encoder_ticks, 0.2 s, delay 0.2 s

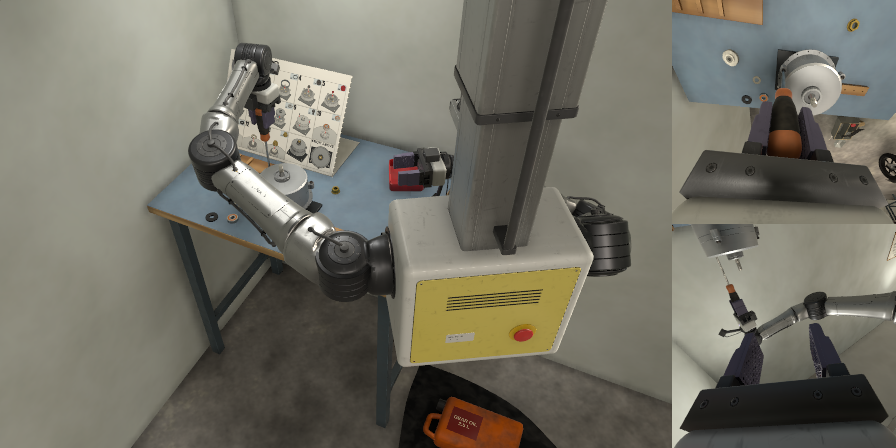R joints 47 27 -56 111 110 -33 -48, 452 63 1008, -3 100 0, -100 -3 0, 56. L joints 100 45 -89 65 93 -100 165, 634 400 1067, 0 0 -100, -58 -82 0, 29. Torso joints 271. Base. Camera -668 272 1922, 72 -3 -69, -8 -100 -4
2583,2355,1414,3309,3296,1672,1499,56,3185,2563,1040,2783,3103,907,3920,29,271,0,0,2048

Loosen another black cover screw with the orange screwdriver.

2582,2355,1414,3309,3296,1672,1499,56,3189,2564,1042,2785,3106,900,3479,23,271,0,0,2048
